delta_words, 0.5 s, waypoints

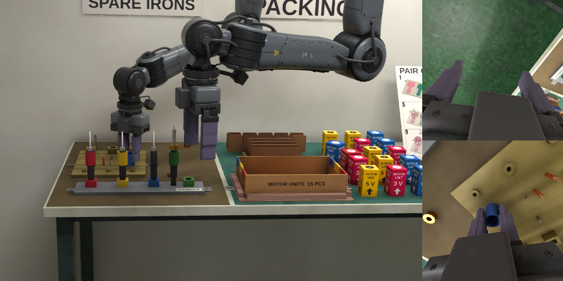R -206 488 1559, 0 100 0, -94 0 34, 23. L -14 322 1113, 0 100 0, -33 0 94, 94. Base. Camera 528, 1 27 96, 100 -3 0

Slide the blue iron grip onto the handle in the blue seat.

R right 10 up 77 near 19 cw 15 close 23 L right 0
